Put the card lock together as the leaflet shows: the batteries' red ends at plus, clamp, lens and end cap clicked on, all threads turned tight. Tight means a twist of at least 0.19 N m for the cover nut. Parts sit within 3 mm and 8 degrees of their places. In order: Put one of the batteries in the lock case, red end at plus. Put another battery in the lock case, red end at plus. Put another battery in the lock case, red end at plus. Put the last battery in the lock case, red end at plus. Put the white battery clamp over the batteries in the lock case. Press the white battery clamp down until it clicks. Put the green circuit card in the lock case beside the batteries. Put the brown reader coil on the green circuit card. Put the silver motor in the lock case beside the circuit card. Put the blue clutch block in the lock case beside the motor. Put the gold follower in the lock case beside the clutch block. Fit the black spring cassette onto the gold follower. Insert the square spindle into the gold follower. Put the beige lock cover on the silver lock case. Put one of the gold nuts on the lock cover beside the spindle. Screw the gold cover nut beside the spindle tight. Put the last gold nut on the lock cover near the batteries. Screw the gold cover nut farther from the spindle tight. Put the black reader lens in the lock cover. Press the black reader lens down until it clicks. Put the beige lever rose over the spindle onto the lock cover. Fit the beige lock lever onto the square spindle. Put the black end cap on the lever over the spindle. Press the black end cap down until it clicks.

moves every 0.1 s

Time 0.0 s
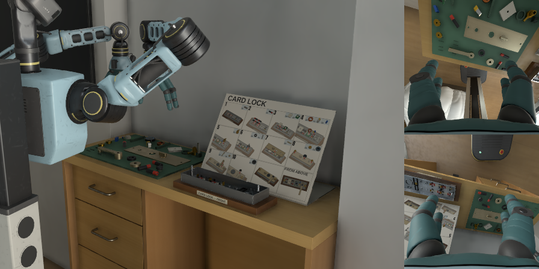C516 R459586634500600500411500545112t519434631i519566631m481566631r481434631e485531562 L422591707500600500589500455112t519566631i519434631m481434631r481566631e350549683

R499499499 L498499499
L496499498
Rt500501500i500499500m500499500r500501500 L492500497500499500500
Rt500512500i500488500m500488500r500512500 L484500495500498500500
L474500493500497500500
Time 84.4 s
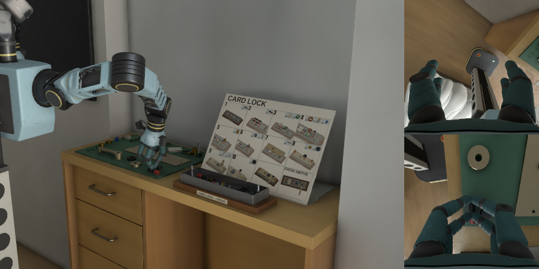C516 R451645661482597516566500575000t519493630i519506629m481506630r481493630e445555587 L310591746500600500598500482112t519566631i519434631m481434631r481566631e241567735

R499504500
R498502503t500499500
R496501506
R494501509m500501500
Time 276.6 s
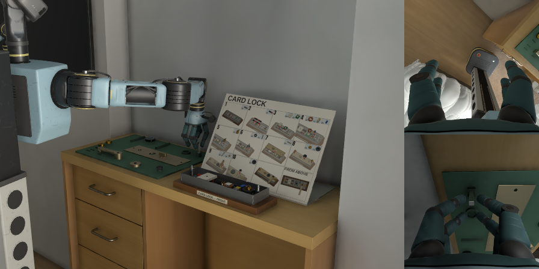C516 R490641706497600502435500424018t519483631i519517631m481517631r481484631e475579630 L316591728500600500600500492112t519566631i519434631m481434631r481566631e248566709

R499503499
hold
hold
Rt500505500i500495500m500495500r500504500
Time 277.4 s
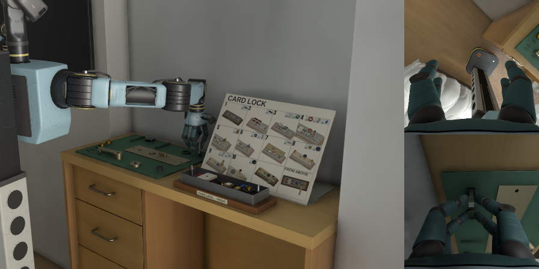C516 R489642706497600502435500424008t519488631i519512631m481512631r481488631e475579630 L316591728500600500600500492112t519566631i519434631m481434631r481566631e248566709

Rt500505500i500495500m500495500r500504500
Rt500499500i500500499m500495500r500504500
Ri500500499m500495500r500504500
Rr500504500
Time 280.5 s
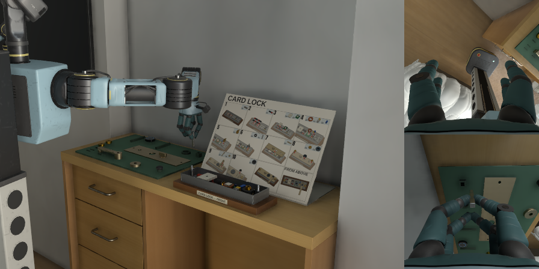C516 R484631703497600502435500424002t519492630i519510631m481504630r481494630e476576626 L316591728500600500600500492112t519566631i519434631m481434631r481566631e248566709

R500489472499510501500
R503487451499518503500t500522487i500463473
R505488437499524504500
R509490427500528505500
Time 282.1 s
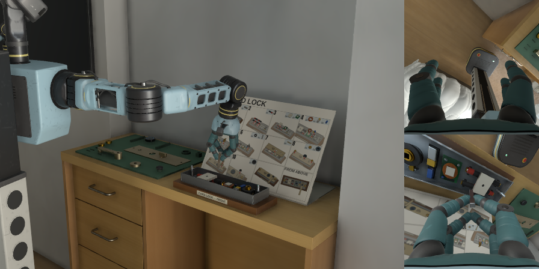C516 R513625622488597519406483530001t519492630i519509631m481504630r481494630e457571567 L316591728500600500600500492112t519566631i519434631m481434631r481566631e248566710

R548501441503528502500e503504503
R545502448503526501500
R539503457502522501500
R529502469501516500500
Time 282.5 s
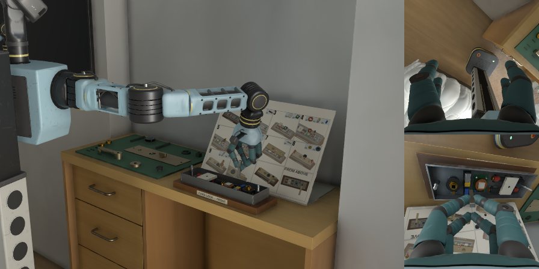C516 R528625605492596526420478556001t519492630i519509631m481504630r481494630e459572569 L316591728500600500600500492112t519566631i519434631m481434631r481566631e248566710

R519503480500510499500
R510503490
R504504496
R500504499
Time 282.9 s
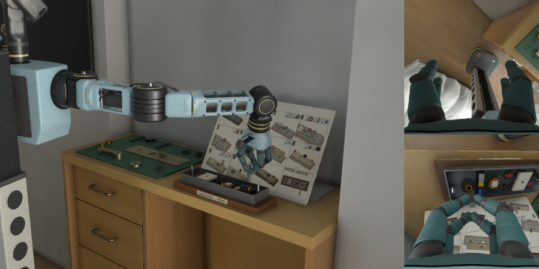C516 R533627600494596527425478563001t519492630i519509631m481504630r481494630e461572571 L316591728500600500600500492112t519566631i519434631m481434631r481566631e248566710

R499503500
R499502500
hold
R499500500
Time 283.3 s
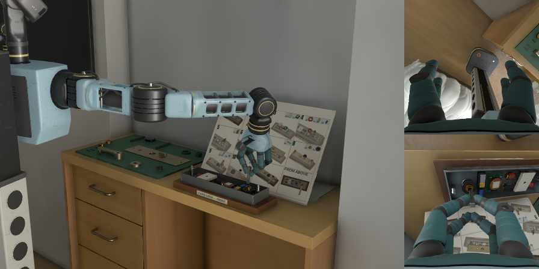C516 R533628600495596527425479563001t519492630i519509631m481504630r481494630e461572571 L316591728500600500600500492112t519566631i519434631m481434631r481566631e248566710

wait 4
R498499500
hold
hold
hold
R499500500500501500500t500521488i500463472
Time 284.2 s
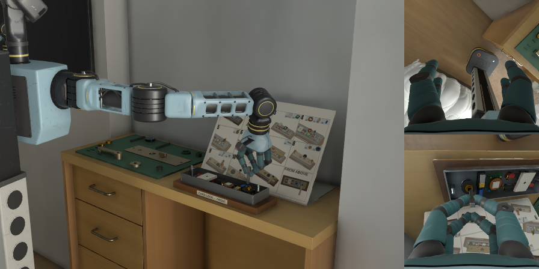C516 R533628600495596527425479563001t519492630i519509631m481504630r481494630e461572571 L316591728500600500600500492112t519566631i519434631m481434631r481566631e248566710

R499501500
R499502500500502499500
R499503500
R499504500
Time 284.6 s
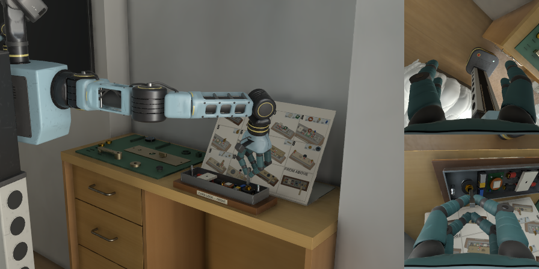C516 R533629600496596527426479564001t519492630i519509631m481504630r481494630e461572570 L316591728500600500600500492112t519566631i519434631m481434631r481566631e248566710

R499504500
hold
R499501500
R499500499
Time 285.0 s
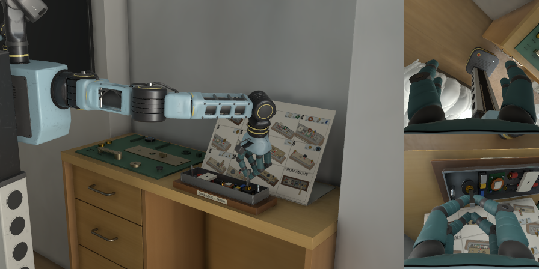C516 R533630600496596527426479564001t519492630i519509631m481504630r481494630e461572570 L316591728500600500600500492112t519566631i519434631m481434631r481566631e248566710

R499500498
R499500497
R499499497
R499499497
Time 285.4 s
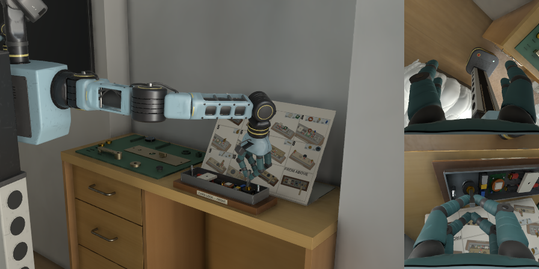C516 R533630600496596527426479564001t519492630i519509631m481504630r481494630e461572570 L316591728500600500600500492112t519566631i519434631m481434631r481566631e248566710

R499499497
R499500497
hold
R499500501496500500500
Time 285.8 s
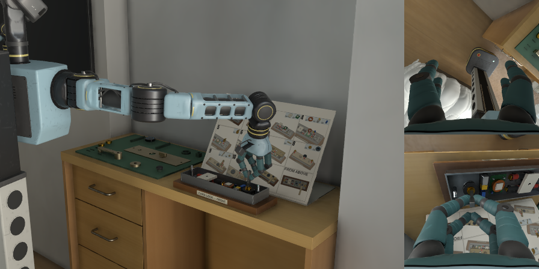C516 R533631599496596527426479564001t519492630i519509631m481504630r481494630e460572570 L316591728500600500600500492112t519566631i519434631m481434631r481566631e248566710

R499501505492500500500
R499501508487500499500
R499502510485500499500
R498503509484499499500
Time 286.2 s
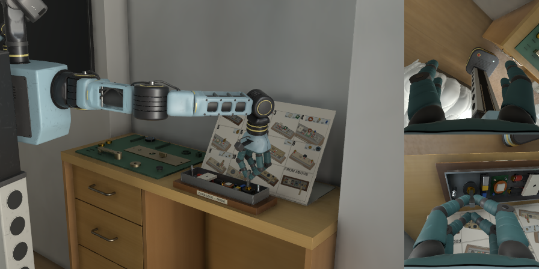C516 R533631601497599513426489566001t519492630i519509631m481504630r481494630e462571572 L316591728500600500600500492112t519566631i519434631m481434631r481566631e248566710

R498503508486500499500
R498502505490500499500
hold
hold
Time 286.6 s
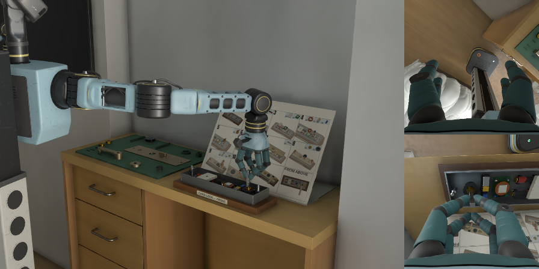C516 R533632603498600502426497567001t519492630i519509631m481504630r481494630e463571574 L316591728500600500600500492112t519566631i519434631m481434631r481566631e248566710

R499499500500500500500
hold
hold
R499503499t500522488i500461469m500466473r500534474
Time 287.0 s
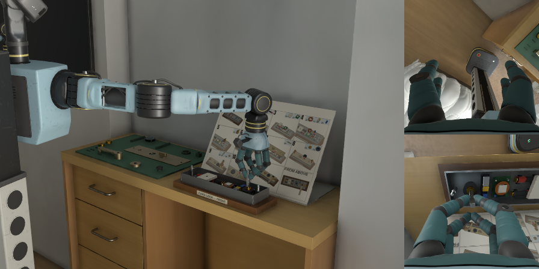C516 R533632603497600503426496567001t519492630i519509631m481504630r481494630e463571574 L316591728500600500600500492112t519566631i519434631m481434631r481566631e248566710

R499506499
R499509499
R499510500t500523486i500461468m500466472r500534472
R499511500
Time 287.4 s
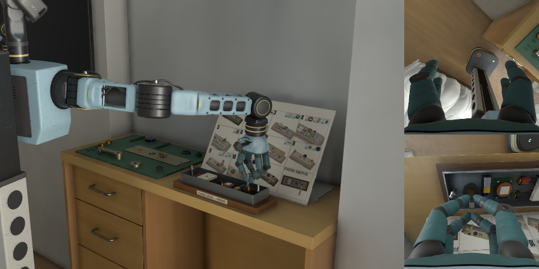C516 R533636603497600503426496567001t519492630i519509630m481504630r481494630e464571574 L316591728500600500600500492112t519566631i519434631m481434631r481566631e248566710

R499510500t500518490i500469478m500473480r500528481
R499507499t500506497i500488494m500490494r500510495
Rt500499500i500501500m500501500r500499500
Rt500497500i500503500m500503500r500496500
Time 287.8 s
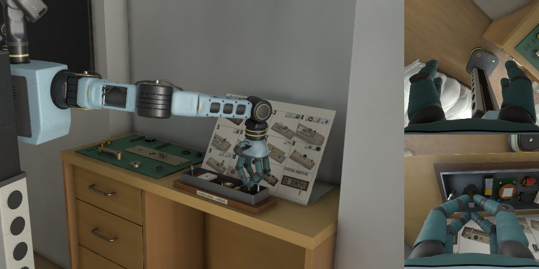C516 R533638602497600503426496567005t519490631i519510631m481506630r481493630e464571574 L316591728500600500600500492112t519566631i519434631m481434631r481566631e248566710

Rt500496500i500505500m500504500r500495500
Rt500493500i500508500m500509500r500492500
Rm500509500
Rt500497501i500503501m500508501r500494501
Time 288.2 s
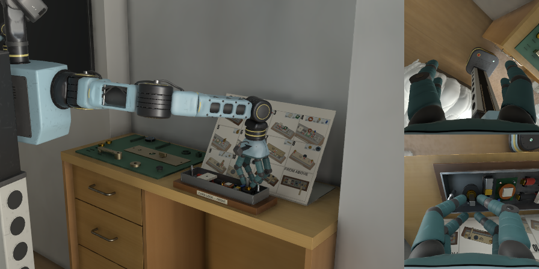C516 R533638602497600503426496567019t519483631i519517631m481513630r481486630e464571574 L316591728500600500600500492112t519566631i519434631m481434631r481566631e248566710

R499498500
R499495500i500499500
R499490500
R499482499
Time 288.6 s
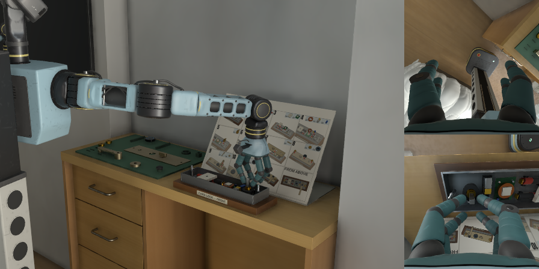C516 R533636603497600503426496567018t519483632i519517631m481516631r481484631e464571574 L316591728500600500600500492112t519566631i519434631m481434631r481566631e248566710

R499475499
R499478499e499501498
R499486499e501502500
Re500503500
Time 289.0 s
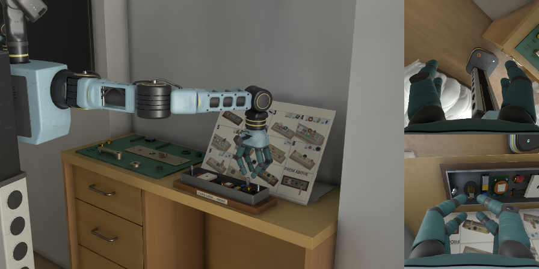C516 R533630602497600503426496567018t519483632i519517631m481516631r481483631e463571574 L316591728500600500600500492112t519566631i519434631m481434631r481566631e248566710

R499498499
hold
hold
R493494507500489500500
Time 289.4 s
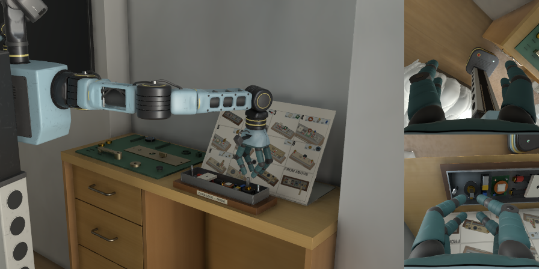C516 R533630602497600503426496567018t519483632i519517631m481516631r481483631e463571574 L316591728500600500600500492112t519566631i519434631m481434631r481566631e248566710

R487489516500478500500
R479487527500463500500
R473488535500452500500
R469491540500445500500
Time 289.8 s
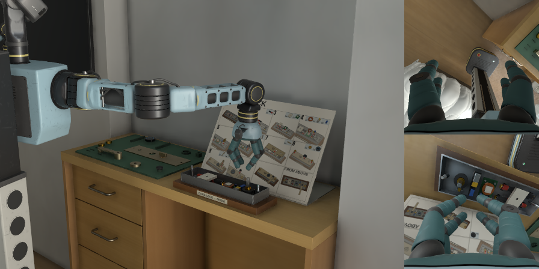C516 R527627611497600501405497531018t519483632i519517631m481516631r481483631e462571573 L316591728500600500600500492112t519566631i519434631m481434631r481566631e248566710

R468493541500443500500e500502499
R467495541500442500500
R467496542500442500500
R467497542500442500500
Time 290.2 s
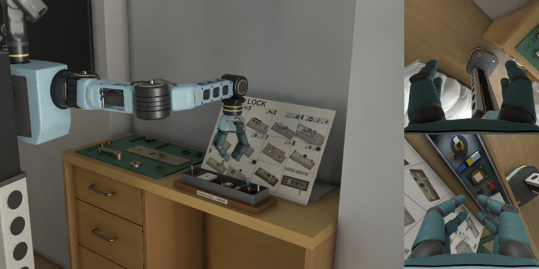C516 R517625625498600498406497467018t519483632i519517631m481516631r481483631e462571572 L316591728500600500600500492112t519566631i519434631m481434631r481566631e248566710

R467497542501442500500
R467498542501442500500
R467498541501443500500
R467499541501443500500
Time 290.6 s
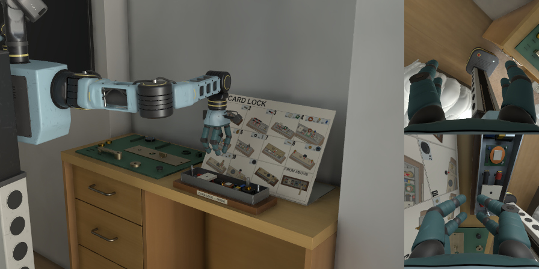C516 R506625639500600497446498416018t519483632i519517631m481516631r481483631e464571575 L316591728500600500600500492112t519566631i519434631m481434631r481566631e248566710

R467499541501443501500
R468500541501442501500
R468501541500442501500
R468501541501442500500
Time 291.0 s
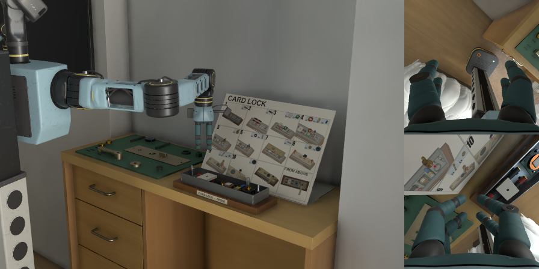C516 R496625652500600497508497400018t519483632i519517631m481516631r481483631e468571581 L316591728500600500600500492112t519566631i519434631m481434631r481566631e248566710

R468501541501442500500
R467502541501443500500
R467503541501443501500
R468503541501443501500
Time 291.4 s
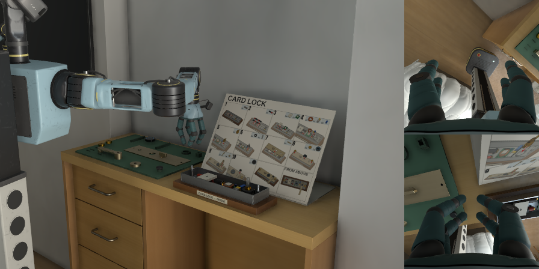C516 R485626666501600499567498426018t519483632i519517631m481516631r481483631e472573590 L316591728500600500600500492112t519566631i519434631m481434631r481566631e248566710

R468504541501442501500e512504535
R468504541500442501500e510503537 Le499499499
R468505541500442501500e510502539
R468506541501442501500
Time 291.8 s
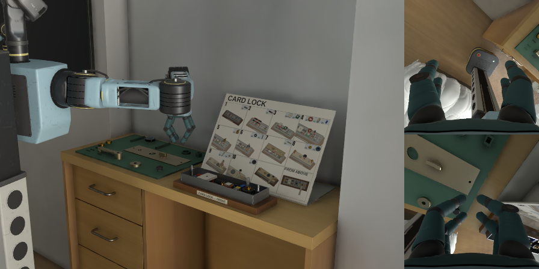C516 R475627679501600499598499483018t519483632i519517631m481516631r481483631e476574602 L316591728500600500600500492112t519566631i519434631m481434631r481566631e248566709

R468507541501442501500
R468509541501443501500
R468511540500444500500
R471514536500449500500
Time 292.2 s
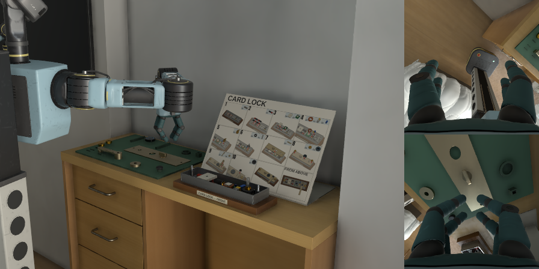C516 R465631693501600499589500545018t519483632i519517631m481516631r481483631e477576616 L316591728500600500600500492112t519566631i519434631m481434631r481566631e248566710

R476516530500456500500
R483516521501469501500
R489514513501481501500
R495511506501490500500
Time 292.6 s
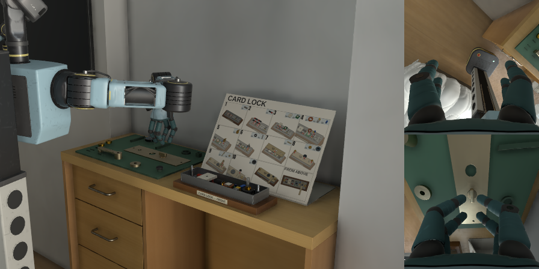C516 R459636700500600499568500573018t519483632i519517631m481516631r481483631e476579625 L316591728500600500600500492112t519566631i519434631m481434631r481566631e248566709

R498508502
R499505500
R499503499
hold
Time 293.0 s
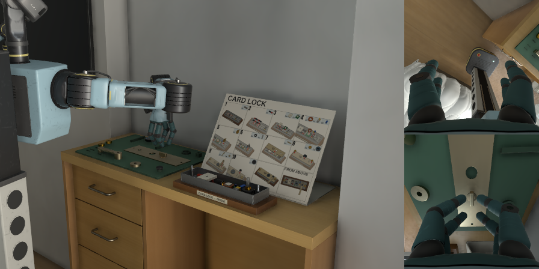C516 R459638701501600500566500575018t519483632i519517631m481516631r481483631e476579626 L316591728500600500600500492112t519566631i519434631m481434631r481566631e248566709

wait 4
R501500499
hold
R501500498
hold
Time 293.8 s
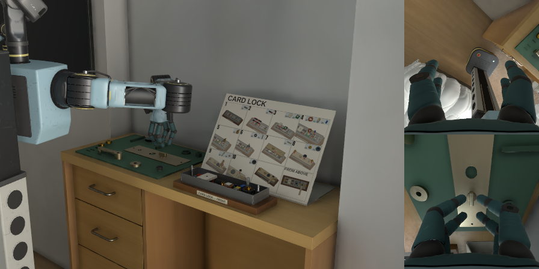C516 R459638701501600500566500575018t519483632i519517631m481516631r481483631e476580626 L316591728500600500600500492112t519566631i519434631m481434631r481566631e248566709

hold
hold
R500508499
R500516499
